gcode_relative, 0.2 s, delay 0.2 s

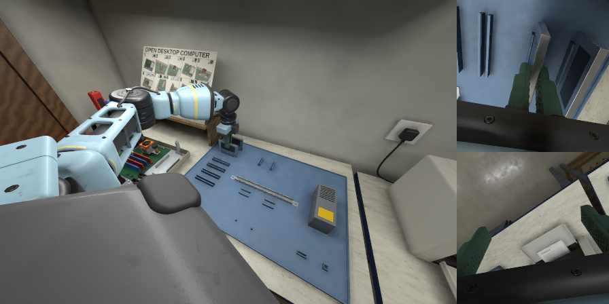R 331 -374 400, 0 0 -100, 0 100 0, 110. L 546 483 66, 0 0 -100, 95 32 0, 9. Base. Head 49 41. Camera 180 63 509, 49 56 -66, 75 -66 0

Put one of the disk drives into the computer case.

T2 G91 G1 X-0.6 Y-0.5 Z19.6 A0.0 B0.0 C0.0 S0.0
